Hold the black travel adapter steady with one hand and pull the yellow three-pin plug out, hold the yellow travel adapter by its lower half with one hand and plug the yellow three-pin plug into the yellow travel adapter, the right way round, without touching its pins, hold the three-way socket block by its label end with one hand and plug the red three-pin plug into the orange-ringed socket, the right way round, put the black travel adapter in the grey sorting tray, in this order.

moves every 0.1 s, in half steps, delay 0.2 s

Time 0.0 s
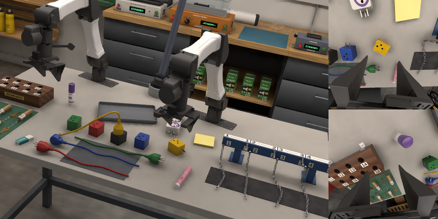C526 R413675645502600502588499452075 L542677575499600501588501453075

hold
L502492506501508502500
L504482514502518504500
L509476520502542506500
L518472527502568506483
L522472525501592508500
L520476522499610509500
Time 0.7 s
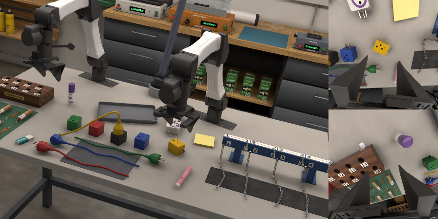C526 R413675645502600502588499452075 L542677575499600502585502447075

L512482512496624511500
L504492500495630513500
L498500496493632514500
L493506490493634514500
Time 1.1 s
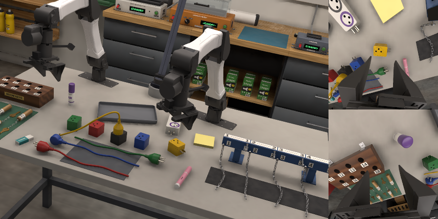C526 R413675645502600502588499452075 L545675577497600503556504417058

L486512488491634515500
L482516488490636517500
L476524489490636517500
L469530489490634517500
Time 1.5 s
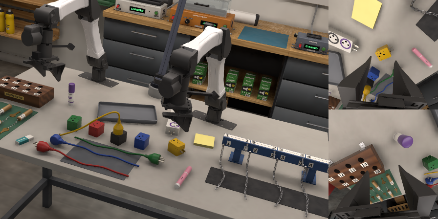C526 R413675645502600502588499452075 L546677578496600505504506400058

L465534489488624518500
L462536492488610518500
L466528491489586515500
L470514491491560515500
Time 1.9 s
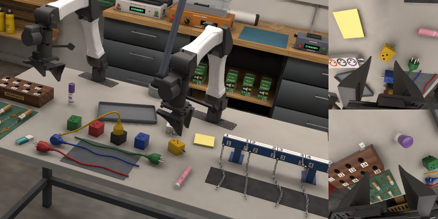C526 R413675645502600502588499452075 L544682578495600508452505413058

L474502490490540513500
L478494490491524510500
hold
hold
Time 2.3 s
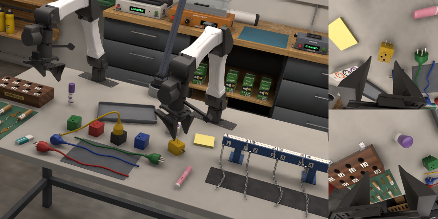C526 R413675645502600502588499452075 L542686577493599509430501429058

L487494501
L486502504495506509500
L485514504493504509500
L483532507494502511500
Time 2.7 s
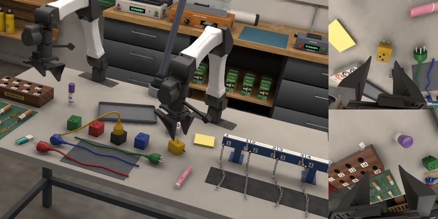C526 R413675645502600502588499452075 L541686577492599508428500431058

L481548506492500512500
L479560502494498511500
L480564500495498509500
L481556497
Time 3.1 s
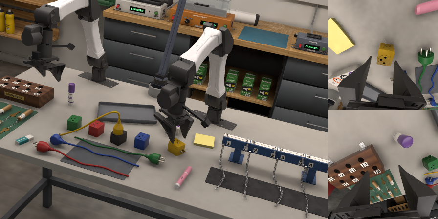C526 R413675645502600502588499452075 L542692578491599508428500431058

L481548495
L484538498500498504500
hold
L488522503
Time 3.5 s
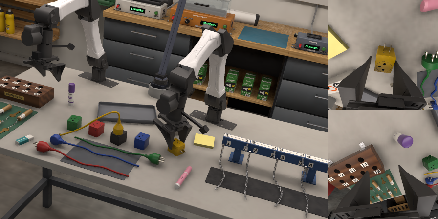C526 R413675645502600502588499452075 L541698578489599506428496431058

hold
L492516508503498501500
L495516509503498501460
L495516509504498500460
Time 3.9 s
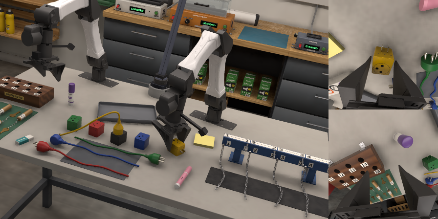C526 R413675645502600502588499452075 L540699578488599505428495431058

L495516509504498500460
L495516509504498500490
L495516509504498500490
L495516509504498500490
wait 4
L494490507501498502500
L493464505499498503500
L493436505
L493410505
L480384500498496501500
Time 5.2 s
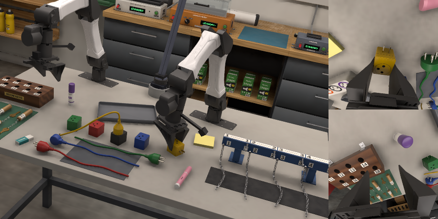C526 R413675645502600502588499452075 L540699578488599505428495430040

L465370500497490497500
L435364515498482496500
L408366533498472496500
L383392557504462498500
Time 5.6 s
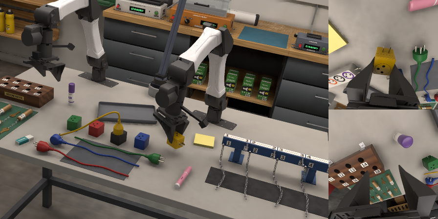C526 R413675645502600502588499452075 L537688576487599504429494430040

L367430576510452498500
L352470592512444502500
L339500602513440505500
L339532612513440505500
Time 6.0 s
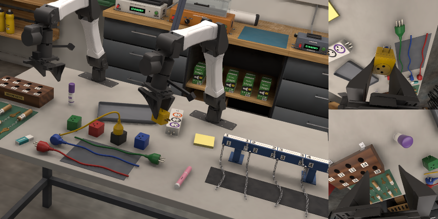C526 R413675645502600502588499452075 L519668579481598497435485425040

L351560620514440503500
L379598619515444496500
L406630610517448488500
L434644585512456488500
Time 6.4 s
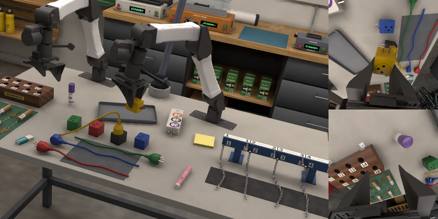C526 R413675645502600502588499452075 L495669594479598499451488413040

L457642558508466488500
L477622534
L486590513500482496500
L487556499
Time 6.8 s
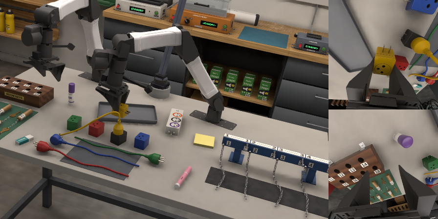C526 R413675645502600502588499452075 L484686610484599504466498406040

hold
hold
hold
hold
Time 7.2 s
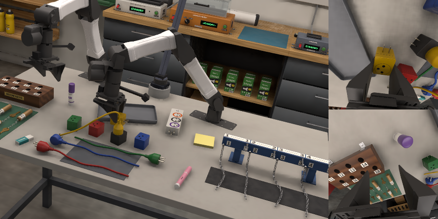C526 R413675645502600502588499452075 L483695611486599504471499404040

L502520499
L504522498
L507528495498496496500
L508536492
L509548490498496494500
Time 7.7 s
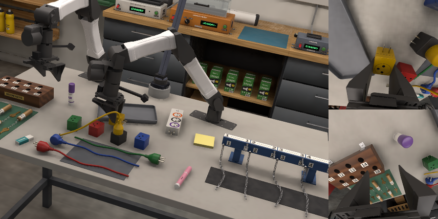C526 R413675645502600502588499452075 L482695611484599503472498404040

L509556490
L505552491
L505548491498496496519
hold
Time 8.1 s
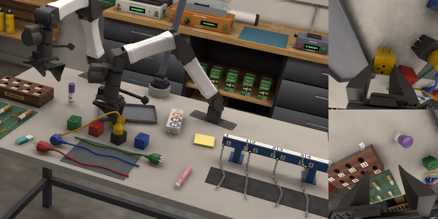C526 R413675645502600502588499452075 L483698611485599503473499404040

L501534493
L503528492
L503518492498496496500
L503494492497496499500
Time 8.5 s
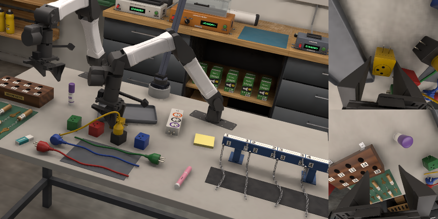C526 R413675645502600502588499452075 L483701610485599502473498404059

L501468493496498502500
L502442490
L502414490497500503500
L500380489498494510500
L502356484499486518500
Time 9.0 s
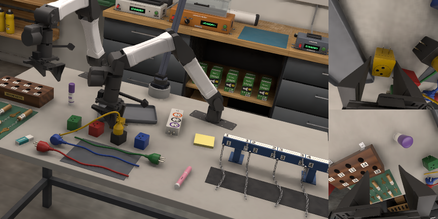C526 R413675645502600502588499452075 L483700610485599502473498404059

L510338472498472531500
L514326452497454549496
L524332433497438564500
L529352420497426575500
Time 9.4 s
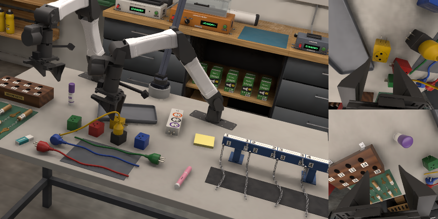C526 R413675645502600502588499452075 L481687609481598501475496403059

L534402416500420581500
L525456415502422582500
L513514425503430577500
L502550434500442572500
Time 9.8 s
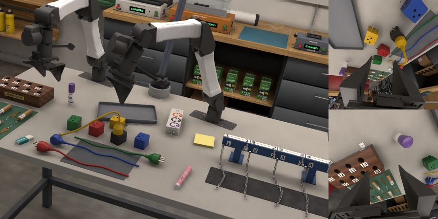C526 R413675645502600502588499452075 L488666599456589489506490401055

L491554447498456562500
L478538459495470550500
L470502470492482543500
L465472474
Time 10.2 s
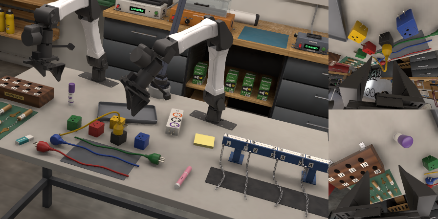C526 R413675645502600502588499452075 L496675591442578475537498407055

L470460480
hold
hold
hold
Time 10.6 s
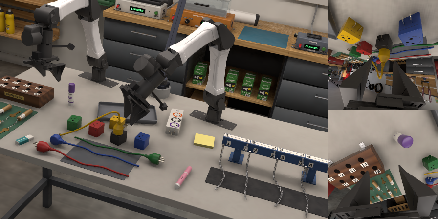C526 R413675645502600502588499452075 L494679588435570470543501410055

L487494490
L477506482501498508500
L464516472502496510500
L453530466503496512500
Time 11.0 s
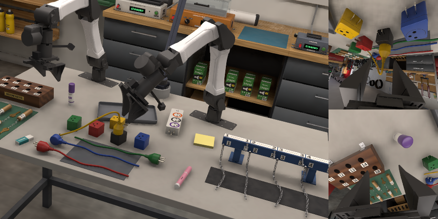C526 R413675645502600502588499452075 L492678587433567468543501410055

L448540466502496510500
L450536469499496509500
L453524472
L456512473
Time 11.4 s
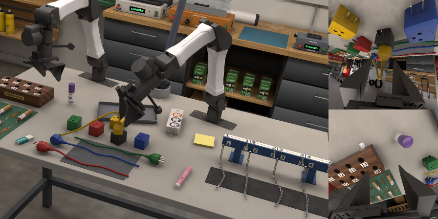C526 R413675645502600502588499452075 L489682585432567469544502410055

L462502477495496509500
L470496480495496509460
L478494483496496506460
L481492486496496506460
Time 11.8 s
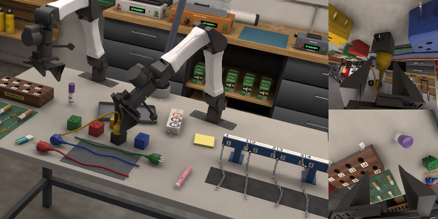C526 R413675645502600502588499452075 L485687583432566469544503410055

L482492488496498506490
L482492488498498505490
L482492488498498505490
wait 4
L491476495
L498458501499498503500
L499434507
L497406514499502503500
L486370532496510506500
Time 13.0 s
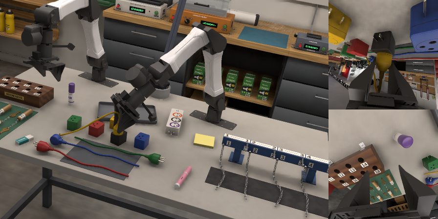C526 R413675645502600502588499452075 L485687583432566468544502410035

L471338554493522509500
L455328593491536510500
L449338635493548509500
L450368674496560506500
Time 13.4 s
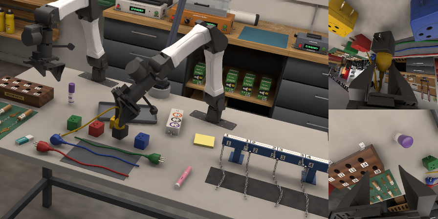C526 R413675645502600502588499452075 L484679585432567470543503410035

L460404700498568501500
L471438712498572496500
L479460714498574496500
L482476712498574501500
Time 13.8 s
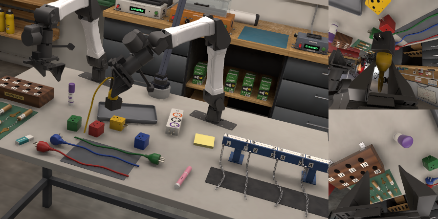C526 R413675645502600502588499452075 L475659604424563484522501402035

L482484708496574506500
L488506705497574508500
L498536703499574507500
L510576690499570503500
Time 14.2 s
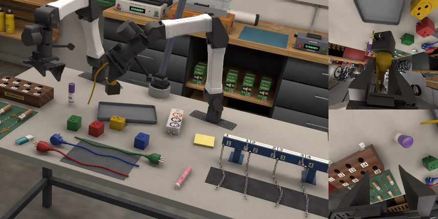C526 R413675645502600502588499452075 L471659634426566510488502401035

L515604668499564503500
L512612625500552504500
L507612586499538507500
L497596549
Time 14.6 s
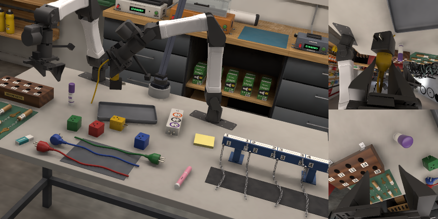C526 R413675645502600502588499452075 L473668662435568533457503410035

L490570528
hold
L477510512
hold
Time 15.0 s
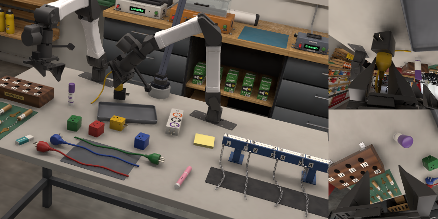C526 R413675645502600502588499452075 L477685672442570541445504416035

hold
hold
hold
hold
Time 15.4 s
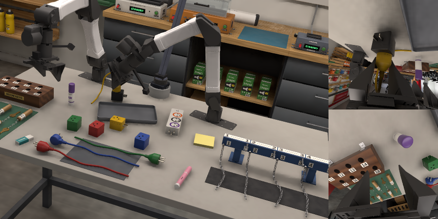C526 R413675645502600502588499452075 L475685672439567542445501417035

L495512509496506495500
L493514509493506488500
L492522506489508481500
L491526504485510476500
L496534500485508480500
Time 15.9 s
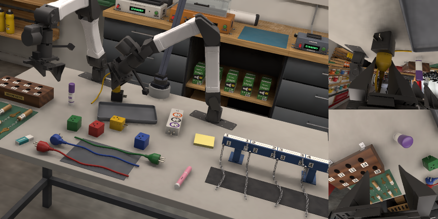C526 R413675645502600502588499452075 L475686672441569542444502417035

L506546498
L514546498
L516546497491504489519
L514542498
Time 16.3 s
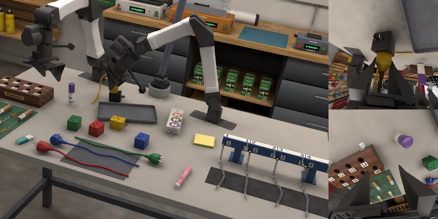C526 R413675645502600502588499452075 L472687673445573541442502418035

L513538499493504490500
L511526500495504493500
L509512501497504497500
L507484497497502499500
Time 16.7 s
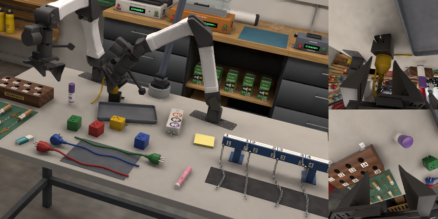C526 R413675645502600502588499452075 L472690672447575540442502418054

L509454492501502502500
L520428485
L527400482502502506500
L527360486502498510500
L527330491501490513500
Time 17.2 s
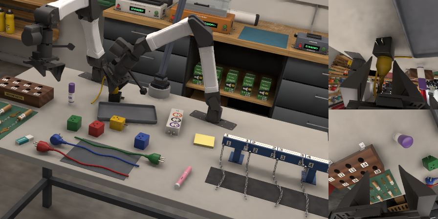C526 R413675645502600502588499452075 L474689672449576539443503418054

L533320497500478515500
L543332499501462517504
L555378501507444521500
L561436506513430525500
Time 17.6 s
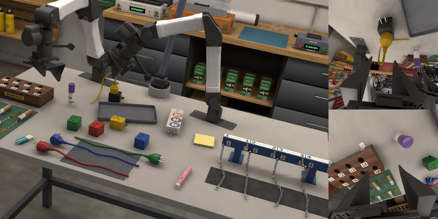C526 R413675645502600502588499452075 L476668670441571538445499416056

L555518507520424526500
L539598501521426524500
L518658492520434517500
L505676487518446516500
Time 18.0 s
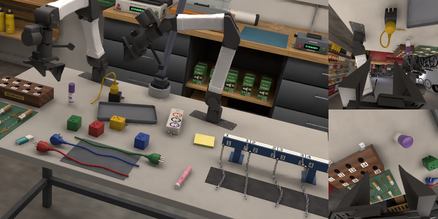C526 R413675645502600502588499452075 L486658673426563525466498406058

L493634488514460518500
L480578493
L468524503
hold
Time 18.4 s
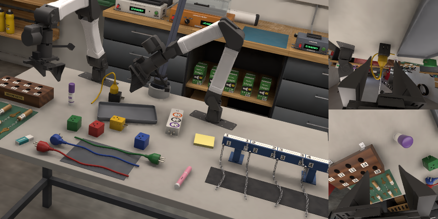C526 R413675645502600502588499452075 L493686670425565510488501401058

hold
hold
R507486497491492499500 L480498504503500507500
R517468495480480500500 L471498504501504506500
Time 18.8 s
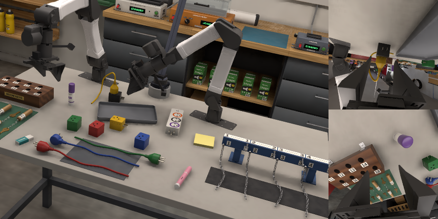C526 R413675645502600502588499452075 L489686670419558508492503400058

R536438498464460498500 L451502503501508508500
R557408502450436495500 L432506503501510513500
R581394511441414490500 L420504506
R597400519442398486479 L415502506502510519500
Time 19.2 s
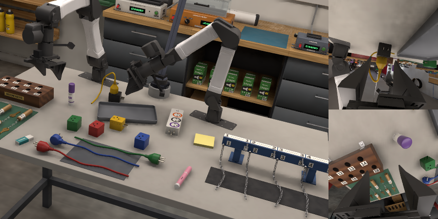C526 R414673645503600497590496457075 L488688670419557509492504400058

R609430531448388481500 L424504506501508517500
R615460544457382477500 L435506506
R618488547461380475500 L450504504
R620502546460378473500 L458498503500504511460
